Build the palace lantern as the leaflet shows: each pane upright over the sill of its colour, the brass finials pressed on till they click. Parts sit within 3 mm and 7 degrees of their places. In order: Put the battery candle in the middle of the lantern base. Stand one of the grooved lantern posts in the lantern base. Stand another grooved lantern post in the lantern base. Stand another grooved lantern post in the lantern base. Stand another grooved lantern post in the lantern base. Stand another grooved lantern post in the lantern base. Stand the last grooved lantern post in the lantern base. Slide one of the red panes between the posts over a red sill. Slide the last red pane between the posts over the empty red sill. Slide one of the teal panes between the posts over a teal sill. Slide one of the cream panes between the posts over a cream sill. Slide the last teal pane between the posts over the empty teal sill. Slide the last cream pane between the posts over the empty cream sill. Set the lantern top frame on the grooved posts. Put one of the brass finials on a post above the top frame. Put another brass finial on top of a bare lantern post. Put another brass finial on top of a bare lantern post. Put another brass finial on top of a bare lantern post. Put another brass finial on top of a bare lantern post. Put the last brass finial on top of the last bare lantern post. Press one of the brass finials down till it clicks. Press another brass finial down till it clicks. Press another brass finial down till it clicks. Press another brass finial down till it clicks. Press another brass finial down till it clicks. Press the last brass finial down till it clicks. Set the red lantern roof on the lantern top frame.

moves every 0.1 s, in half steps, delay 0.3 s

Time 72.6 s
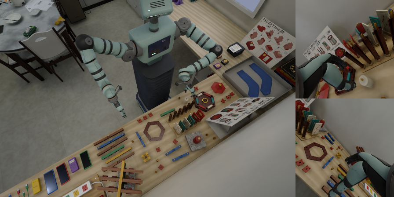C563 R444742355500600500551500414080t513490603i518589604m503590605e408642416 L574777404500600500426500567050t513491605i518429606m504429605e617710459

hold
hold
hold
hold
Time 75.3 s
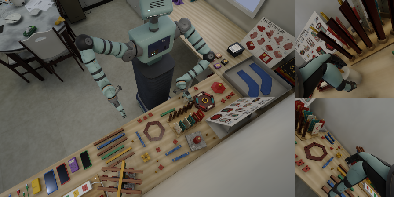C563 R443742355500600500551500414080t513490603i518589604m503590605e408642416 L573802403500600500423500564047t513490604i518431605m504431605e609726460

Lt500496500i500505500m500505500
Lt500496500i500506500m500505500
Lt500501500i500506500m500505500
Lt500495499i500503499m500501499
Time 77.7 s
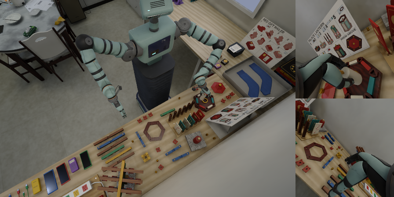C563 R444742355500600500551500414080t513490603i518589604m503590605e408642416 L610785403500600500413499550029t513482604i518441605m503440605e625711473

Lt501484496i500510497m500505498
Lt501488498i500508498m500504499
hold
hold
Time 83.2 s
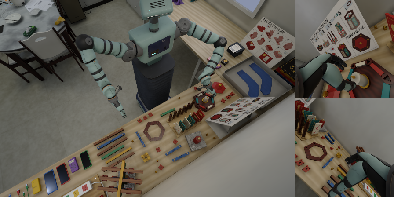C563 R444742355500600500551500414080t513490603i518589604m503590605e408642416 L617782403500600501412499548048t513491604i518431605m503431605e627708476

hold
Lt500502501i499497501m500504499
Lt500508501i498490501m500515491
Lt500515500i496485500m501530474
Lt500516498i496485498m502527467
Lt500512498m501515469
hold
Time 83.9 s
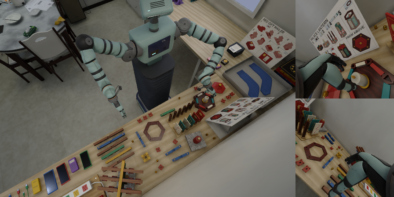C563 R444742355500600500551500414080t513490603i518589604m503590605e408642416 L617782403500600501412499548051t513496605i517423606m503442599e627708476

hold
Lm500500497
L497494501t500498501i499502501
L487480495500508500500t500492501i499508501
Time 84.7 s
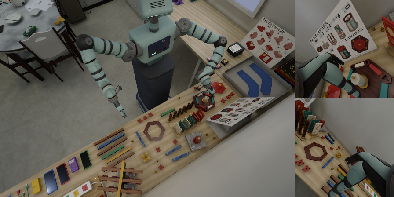C563 R444742355500600500551500414080t513490603i518589604m503590605e408642416 L614780402500600501414499552054t512507604i512417605m505463563e627707475

L422444464500534500500t500497498i500510499e487472464
L420452464498534499500t500493499i500505500
L419464465497534501500t500490500i500505500
L432482470499528502500t500489500i500504500
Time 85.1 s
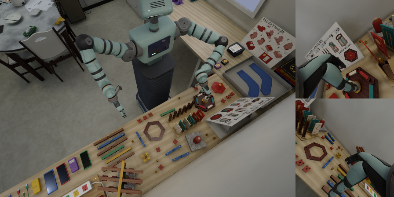C563 R444742355500600500551500414080t513490603i518589604m503590605e408642416 L600767395500600501429499570035t513495605i513432605m505463562e626702471

L451494477500520500500t500497500i500506499
L473500491500510500500i500502500
Lt500500499
Lt501491499i501506499m500500499
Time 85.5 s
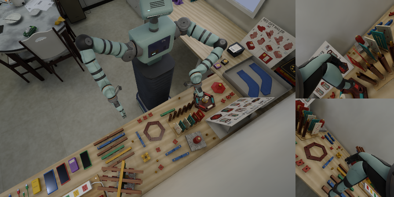C563 R443742355500600500551500414080t513490603i518589604m503590605e408642416 L583761387500600500447500585022t513485605i513438605m505463562e621699462

Lt500498500i499500500m501500500
Lt500497500i500503500
Lt499501501i499497501m500500501
Li500498500
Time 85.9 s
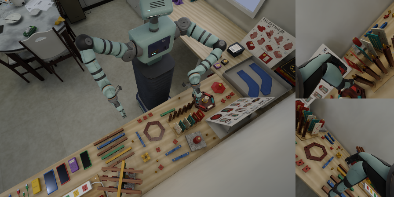C563 R444742355500600500551500414080t513490603i518589604m503590605e408642416 L581761386500600500449500586017t513482604i513442605m505463562e620700460

hold
hold
L503496504
hold
hold
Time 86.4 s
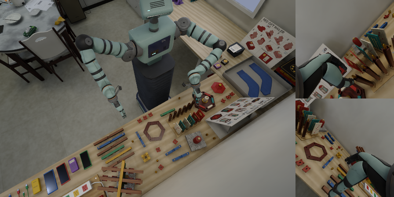C563 R443742355500600500551500414080t513490603i518589604m503590605e408642416 L581762386500600500449500586018t512482605i513439605m505463563e620700460

hold
L501514503
L501532503500502500500
L501544503
L501548503
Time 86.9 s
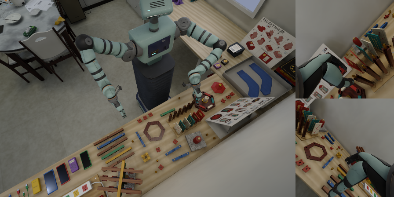C563 R444742355500600500551500414080t513490603i518589604m503590605e408642416 L581761386500600500449500586018t512482605i513439605m505463563e620700460

L503540504
L500526504
L501512503
hold
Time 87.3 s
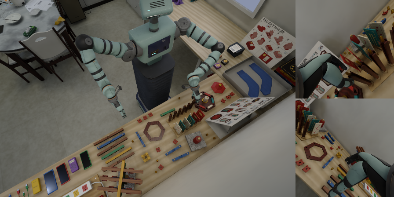C563 R444742355500600500551500414080t513490603i518589604m503590605e408642416 L582771386500600501450500587018t512482605i513439605m505463563e619706460

hold
Lt500495499i500502500
Lt500493499i500504500
Li500504500
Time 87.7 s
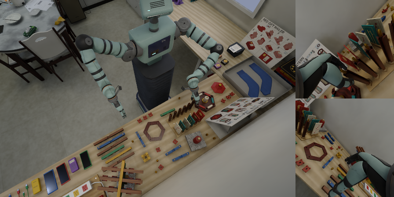C563 R443742355500600500551500414080t513490603i518589604m503590605e408642416 L582775386500600500450500587018t512482605i513439605m505463563e618709460

Lt500496500i500504500
Lt500497500i500504500
Li500504500
Lt500497500i500504500
Lt500499500i500502500
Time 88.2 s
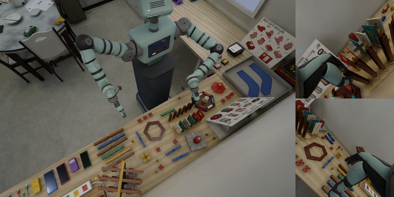C563 R444742355500600500551500414080t513490603i518589604m503590605e408642416 L582775386500600500450500587010t512476604i513443605m505463563e618709460

Lt501494498i501506498m500500498
Lt502488496i502511496m500500497
Lt502487496i502512496
Lt501487496m500500497
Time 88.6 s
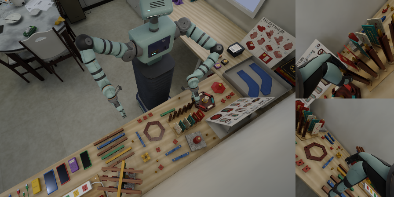C563 R444742355500600500551500414080t513490603i518589604m503590605e408642416 L582775386500600500450500587007t513474604i513446605m505463562e618709460

hold
Li501512496m500500497
hold
L500492504
L503474504m500500498e506480501
L508452506500502500500e512464504
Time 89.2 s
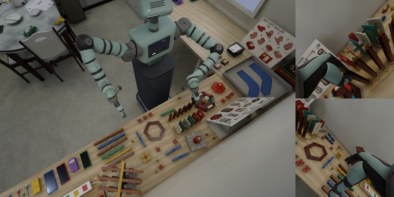C563 R444742355500600500551500414080t513490603i518589604m503590605e408642416 L582775386500600500450500587006t513473604i513447605m505463558e618709460

L526434515500510500500e528452525
L545424525500516500500m500500498
L557424534499516502500
L566428538499516502500
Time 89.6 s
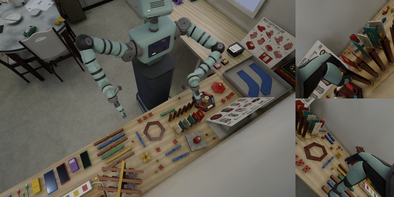C563 R443742355500600500551500414080t513490603i518589604m503590605e408642416 L583768387500600500452500588006t513473604i513447605m505463555e622702463

L570432538500518500500m500499499
L570436538500518500500
L574444540500518500500
L577454542502518501500
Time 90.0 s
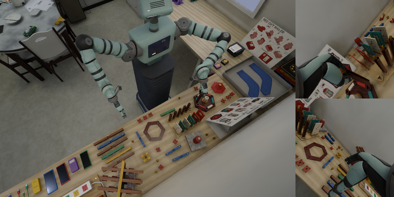C563 R444742355500600500551500414080t513490603i518589604m503590605e408642416 L594754393500600500462500592006t513473604i513447605m505463554e629693474

L581478544503518499500
L583508545501518498500
L572540539500518500500
L560564533500516500500
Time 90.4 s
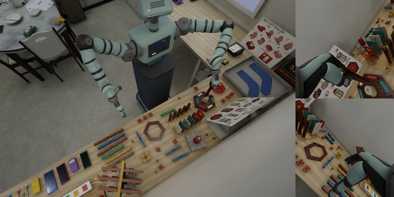C563 R444742355500600500551500414080t513490603i518589604m503590605e408642416 L611742402499600500475500597006t513473604i513447605m505462553e633684492

L547578526500516500500
L540580523500518500500e501530503
L529568517501514498500
L518550514499510497500
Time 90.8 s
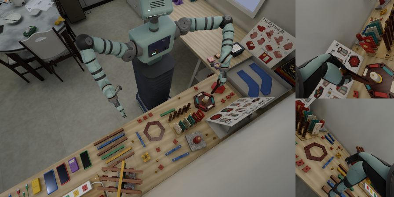C563 R444742355500600500551500414080t513490603i518589604m503590605e408642416 L627750410499600500488500599006t513473604i513447605m505462553e634686503

L507526508
L501504503
hold
hold
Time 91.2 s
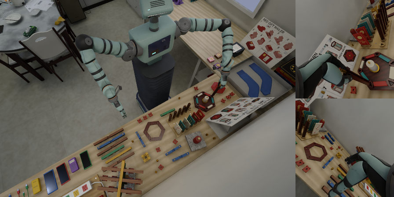C563 R444742355500600500551500414080t513490603i518589604m503590605e407642415 L634765413499600500499500600006t513473604i513447605m505462553e634692504

hold
hold
L497496501
hold
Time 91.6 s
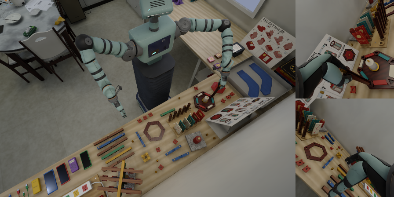C563 R444742355500600500551500414080t513490603i518589604m503590605e407642416 L634766414500600500499500600006t513473604i513447605m505462553e634693504

hold
hold
hold
hold
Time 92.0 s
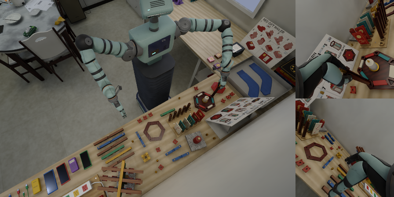C563 R444742355500600500551500414080t513490603i518589604m503590605e407642416 L634766413500600500499500600006t513473604i513447605m505462553e634693504

hold
L498500504500504500500
L500502504501510503500
L501502503501510503500
L501504503
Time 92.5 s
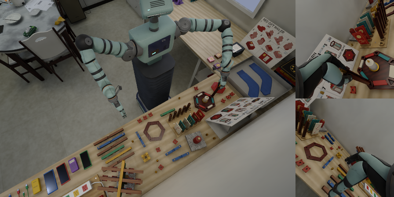C563 R444742355500600500551500414080t513490603i518589604m503590605e407642416 L634766413500600500500500600006t513473604i513447605m505462553e634693504

L501506503
L499508502
L498508504
L498506504
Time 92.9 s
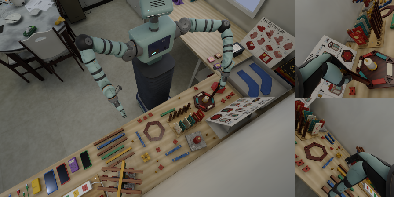C563 R444742355500600500551500414080t513490603i518589604m503590605e407642416 L634768414499600501505499600006t513473604i513447605m505462553e634694503

L499506502
L499508502
L499506502
hold
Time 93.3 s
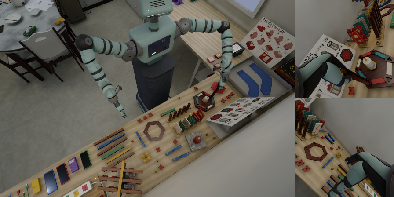C563 R444742355500600500551500414080t513490603i518589604m503590605e407642416 L634770414499600501505499600006t513473604i513447605m505462553e634695503

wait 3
Lt500488496
hold
hold
Lt500494498i501506498
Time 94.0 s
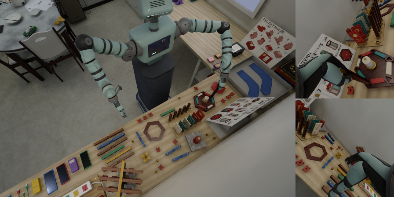C563 R444742355500600500551500414080t513490603i518589604m503590605e407642416 L634772414499600501505499600006t513473604i513447605m505462553e634696503

Lt501500500i500501500
Lt500501500i500499500
Lt500501500i500498500
Lt500502500i500498500
Lt500502500i500498500
hold
Lt500503500m500501504
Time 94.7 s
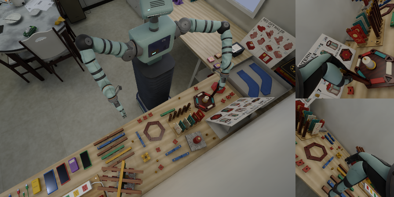C563 R444742355500600500551500414080t513490603i518589604m503590605e407642416 L634772414499600501505499600010t512475604i513445605m505462553e634696503

Li500499500m500500505
Lm500500505
Li500499500m500500502
Lm500500502
Lm500500502
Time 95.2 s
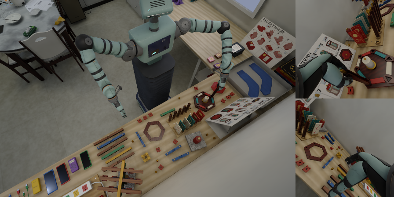C563 R444742355500600500551500414080t513490603i518589604m503590605e407642416 L634772414499600501505499600013t512478604i513443605m505463556e634696503

L499482502t501503500i500497500
L497456501m500500502
L490438497500496500500i500498500
L476432490500490500500
L453440478500484500500m500500501
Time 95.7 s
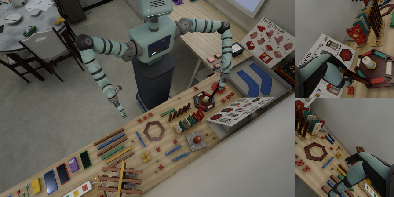C563 R444742355500600500551500414080t513490603i518589604m503590605e407642416 L634770414499600501505499600015t512479604i513441605m505463560e634696503

L427460463500480500500
L410476452500478500500
L405484449500476500500m500501501
L402490450500474500500e489514420
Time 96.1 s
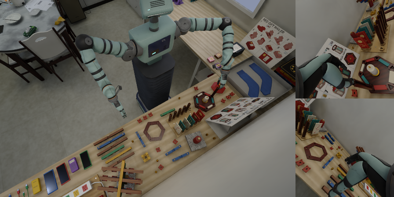C563 R444742356500600500551500414080t513490603i518589604m503590605e407642416 L629757411499600501498499600018t513482604i513439605m505463561e634689503

L403496453498474499500e482516412
L403504453498476499500e474522406
L404510451499476502500
L406518452499476502500
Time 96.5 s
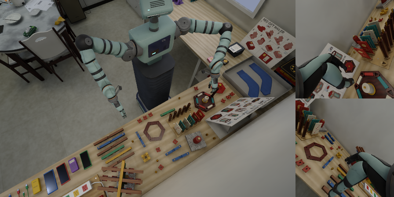C563 R444742355500600500551500414080t513490603i518589604m503590605e408642416 L608754400499600501480499598018t513482604i513439605m505464562e633691488

L406522454500476500500
L417522460500478500500
L435516469498482499500
L460510482498490499500
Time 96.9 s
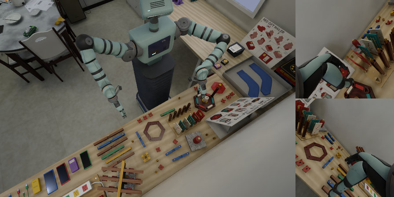C563 R444742355500600500551500414080t513490603i518589604m503590605e408642416 L587757388499600500462500593018t513482604i513439605m505464562e625696467

L485504495
hold
hold
hold
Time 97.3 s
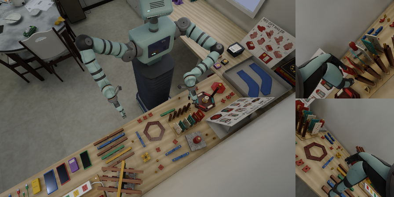C563 R443742355500600500551500414080t513490603i518589604m503590605e408642416 L572761380500600500450500587018t513482604i513439605m505464562e613701452

hold
hold
L500498504
L502498505
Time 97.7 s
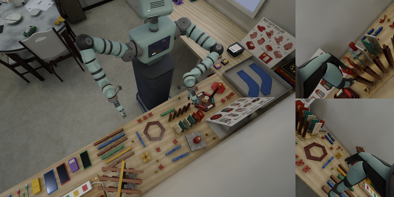C563 R444742355500600500551500414080t513490603i518589604m503590605e408642416 L572761381500600500450500587018t513482604i513439605m505464562e613701452

hold
hold
hold
hold
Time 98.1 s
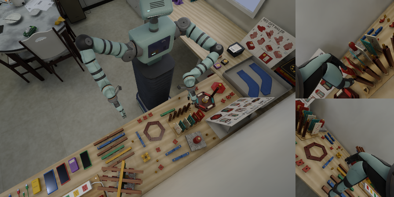C563 R443742355500600500551500414080t513490603i518589604m503590605e408642416 L572762381500600500450500587018t513482604i513439605m505464562e613701452

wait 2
L501514503500498500500
L501532503
L501542503
L501546503
